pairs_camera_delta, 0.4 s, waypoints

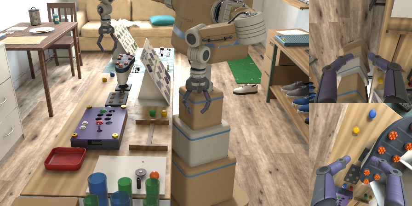R -276 -317 1925, 2 91 42, 92 -18 35, 46, tips 0 -31 146, 0 31 146. L 169 29 1306, 2 91 42, -100 3 -1, 32, tips 0 24 146, 0 -24 147. Base. Camera 749, -2 -90 -43

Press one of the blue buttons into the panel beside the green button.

R: position x=+0 y=+0 z=+0 rotation rx=+0.5 ry=+0.4 rz=+0.2 grip=+1 thumb thumb_x=+0 thumb_y=+0 thumb_z=+0 index index_x=+0 index_y=+0 index_z=+0 | L: position x=+0 y=+0 z=+0 rotation rx=+0.4 ry=-0.2 rz=+0.4 grip=+1 index index_x=+0 index_y=-1 index_z=+0 | base forward=-21 left=-37 turn_left=-1.2
